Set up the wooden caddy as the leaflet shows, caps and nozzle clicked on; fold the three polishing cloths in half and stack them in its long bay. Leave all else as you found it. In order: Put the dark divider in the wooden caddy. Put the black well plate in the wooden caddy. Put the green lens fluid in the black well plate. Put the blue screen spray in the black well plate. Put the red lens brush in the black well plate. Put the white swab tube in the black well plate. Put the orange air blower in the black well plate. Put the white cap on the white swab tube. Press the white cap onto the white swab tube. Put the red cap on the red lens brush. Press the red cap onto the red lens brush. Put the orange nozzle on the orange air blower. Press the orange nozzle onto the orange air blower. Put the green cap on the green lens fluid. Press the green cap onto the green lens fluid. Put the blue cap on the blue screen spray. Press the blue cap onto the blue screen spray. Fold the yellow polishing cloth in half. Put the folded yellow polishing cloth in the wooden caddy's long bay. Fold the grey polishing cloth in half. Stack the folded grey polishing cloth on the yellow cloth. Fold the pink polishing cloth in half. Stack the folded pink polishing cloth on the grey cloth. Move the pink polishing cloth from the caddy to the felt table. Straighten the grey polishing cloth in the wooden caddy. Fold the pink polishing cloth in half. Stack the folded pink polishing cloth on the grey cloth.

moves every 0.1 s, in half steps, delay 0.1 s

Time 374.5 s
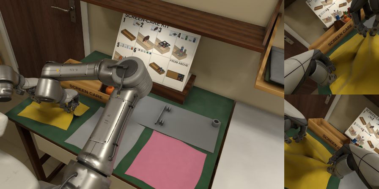C541 R437687434501600502536498593000t518546633i526562635m507562635r489547560e504603388 L397695456502600503443504418009t517461633i525435636m507435635r489457572e312696412

Rt501513495 Lt498510502
Rt501513495 Lt498510502
Rt501513495 Lt498510502
Rt501513495 Lt498511503
Rt501513495
Rt501513495 L499496496t498511502
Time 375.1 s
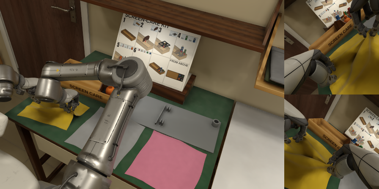C541 R437687434501600502536498593000t518546633i526562635m507562635r489547560e504603388 L397695456502600503443504418012t516463634i525434636m507435636r489457572e312696412

Rt501513495 L499488496
Rt501513495 L501482497
Rt501513495 L501478497t500498499m500499499
Rt501513495 Lt501497499i500496500m500496500
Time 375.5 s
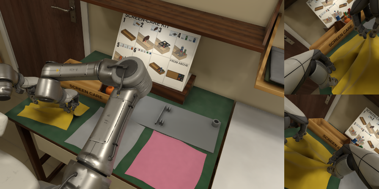C541 R437687434501600502535498593000t518546633i526562635m507562635r489547560e504603388 L397693456502600503443504418022t515473636i525434636m507434636r489457572e312695414

Rt501513495 Lt500500499i500492500m500493500
Rt501513495 Lt499505499i500490499m500490500
Rt501513495 L499496496t499509500i500489500m500489500
Rt501513495 Lt498510500i500489500m500489500
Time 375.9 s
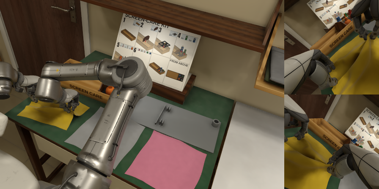C541 R437687434501600502536498593000t518546633i526562635m507562635r489547560e504603388 L396692456502600503443504418032t515473634i525425635m507425635r489457572e312694414

Rt501513495 Lt498511500i500489500m500489500
Rt501513495 L501498496498500501500
Rt501513495
Rt501513495
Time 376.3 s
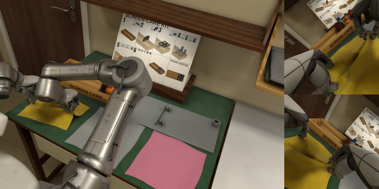C541 R437687434501600502536498593000t518546633i526562635m507562635r489547560e504603388 L396692455502600502443503418055t513485634i526413635m507413636r489457572e312694414

Rt501513495 L499498498
Rt501513495 L499498496
Rt501513495
Rt501513495
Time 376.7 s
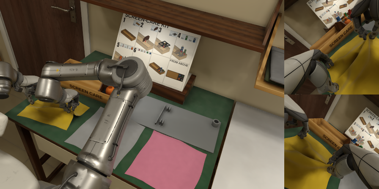C541 R437687434501600502536498593000t518546633i526562635m507562635r489547560e504603388 L396692455502600502443503418057t513486634i526413635m507412635r489457572e312694414

Rt501513495
Rt501513495 L499498496498500501500
Rt501513495
Rt501513495 L501502497
Rt501513495 L501508497
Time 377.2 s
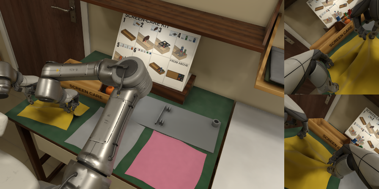C541 R437687434501600502536498593000t518546633i526562635m507562635r489547560e504603388 L396692455502600501443502418057t513486634i526413635m507412635r489457572e312694414

Rt501513495 L501514497
Rt501513495 L501516497
Rt501513495 L501512497
Rt501513495 L501508497
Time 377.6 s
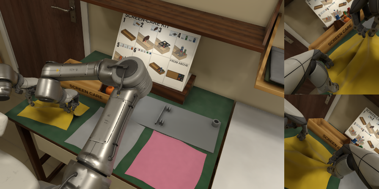C541 R437687434501600502536498593000t518546633i526562635m507562635r489547560e504603388 L396695455502600501443502418057t513486634i526413635m507412635r489457572e311696412

Rt501513495
Rt501513495
Rt501513495
Rt501513495
Rt501513495 Lt500498500i500502500m500502500
Rt501513495 L499504496t501494500r500500499
Rt501513495 Lt501487499i500505500m500505499r500500497
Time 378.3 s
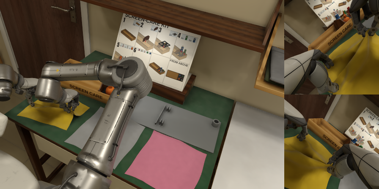C541 R437687434501600502536498593000t518546633i526562635m507562635r489547560e504603388 L396695455501600501443502418056t513486634i526414635m507413635r489457572e311696412

Rt501513495 L498504494t501481497i499507499m500508498
Rt501513495 Lt502480497i499508499m500508498r500500497
Rt501513495 L501502496t501483497i500507499m500507499r500500497
Rt501513495 L501500496t500489498i500506499m500506499r500500497
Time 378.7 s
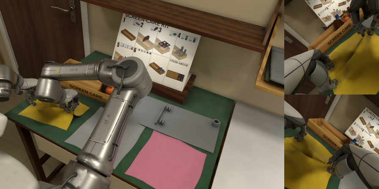C541 R437687434501600502535498593000t518546633i526562635m507562635r489547560e504603388 L395696454501600501443502418031t516469632i525421635m507421634r489457568e311696412

Rt501513495 L498500494t499497500i500505500m500504500r500500497
Rt501513495 L498500494t499501501m500501501
Rt501513495 L498500494t498505501i500501500m500499501r500499500
Rt501513495 L498500494t498509502i500500501m500498501r500500504
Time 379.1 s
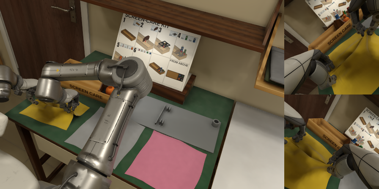C541 R437687434501600502536498593000t518546633i526562635m507562635r489547560e504603388 L395696454502600502443502418022t516463632i525424635m507426634r489457565e310696411

Rt501513495 L498500494t498511502m500498501r500500506
Rt501513495 L498500494t499507502i500500501m500500501
Rt501513495 L498502494t499505501i500502500r500500503
Rt501513495 L498502494t500502501i500503500
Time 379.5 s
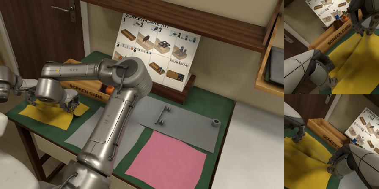C541 R437687434501600502536498593000t518546633i526562635m507562635r489547560e504603388 L395695453502600502443502418031t515471633i525422636m507424635r489456571e310696410

Rt501513495 L498502494t499500500i500503499
Rt501513495 L498502494t500493499i500506499m500504499r500500498
Rt501513495 Lt501487497i499509498m500507498r500500497
Rt501513495 Lt501486496i499508498m500508497r500500497
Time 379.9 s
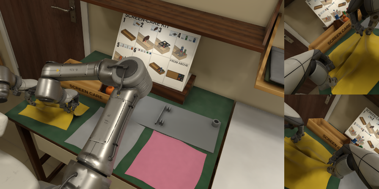C541 R437687434501600502536498593000t518546633i526562635m507562635r489547560e504603388 L394695453502600502443502418025t516468633i525427635m507426635r489456570e309696410

Rt501513495 Lt500491498m500505499r500500497
Rt501513495 Lt499500500i500502500m500501500r500500497
Rt501513495 Lt498505502i501500501m500499502r500500497
Rt501513495 Lt498506502i501499501r500500497
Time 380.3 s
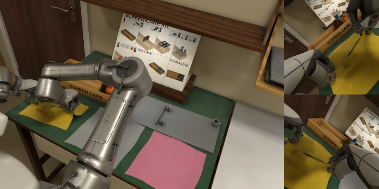C541 R437687434501600502536498593000t518546633i526562635m507562635r489547560e504603388 L394696453502600501443502418009t517458631i525432634m507432633r489456566e309696410

Rt501513495 Lm500499501r500499497
Rt501513495 Lr500499499
Rt501513495 Lt499503501r500499501
Rt501513495 Li500499501r500500502
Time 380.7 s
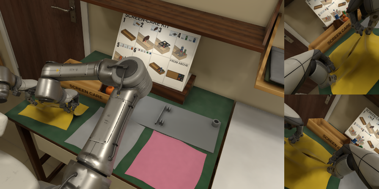C541 R437687434501600502536498593000t518546633i526562635m507562635r489547560e504603388 L394696453502600501443502418014t517462633i525432634m507432634r489455564e309696410

Rt501513495 Lt499504501m500498501r500500503
Rt501513495
Rt501513495 Lr500501502
Rt501513495 Lr500501502
Rt501513495
Rt501513495 Lt499503502m500499501r500500504
Rt501513495 Lt499501500i501500500
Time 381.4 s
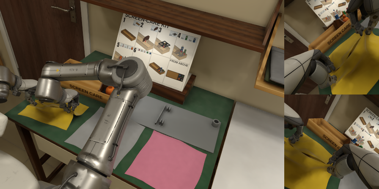C541 R437687434501600502536498593000t518546633i526562635m507562635r489547560e504603388 L394696453502600502443502418016t516464633i525432635m507431635r489457569e309696410

Rt501513495 Lt500495499i500503499m500503499r500500501
Rt501513495 Lt501489496i499507498m500507497r500500497
Rt501513495 Lt501489497m500506498
Rt501513495 Lt500490497i499505499m500505499r500500497
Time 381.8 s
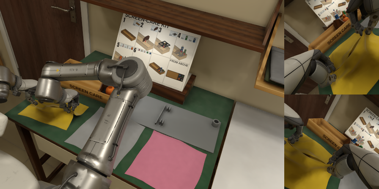C541 R437687434501600502536498593000t518546633i526562635m507562635r489547560e504603388 L394696453502600501443502418003t518455631i525436634m507436633r489456568e309696410

Rt501513495 Lt499494498i500504499r500500497
Rt501513495 Lt499495498i500504499m500503499r500500497
Rt501513495 Lt499495498i500505499r500500497
Rt501513495 Lt499495499m499503499r500499497
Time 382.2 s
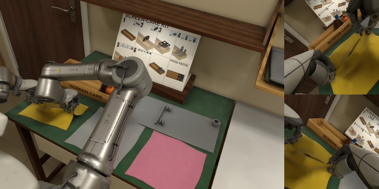C541 R437687434501600502536498593000t518546633i526562635m507562635r489547560e504603388 L394696453502600501443502418000t518453630i525438634m507438633r489456565e309696410

Rt501513495 Lt499495498r500499497
Rt501513495 Lt500494498m500503499r500499497
Rt501513495 Lt500493498i499505499m500503499r500499498
Rt501513495 Lt500493498
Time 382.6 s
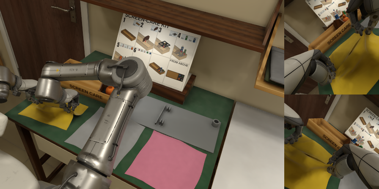C541 R437687434501600502536498593000t518546633i526562635m507562635r489547560e504603388 L394696453502600501443502418000t518453631i525438634m506439633r489455561e309696410

Rt501513495 Lt500493497i499506498m500503499r500498499
Rt501513495 Lt500492497m500504499
Rt501513495 Lt500492497
Rt501513495 Lt500492497i499506498
Rt501513495 Lt500492497
Rt501513495 Lt500492497
Rt501513495 Lt500492497
Rt501513495 Lt500492497
Rt501513495 Lt500492497
Rt501513495 Lt500492497
Rt501513495 Lt500492497
Rt501513495 Lt500492497
Rt501513495 L501496497t500492497
Rt501513495 L502494499t500492497
Rt501513495 L503488501t500492497
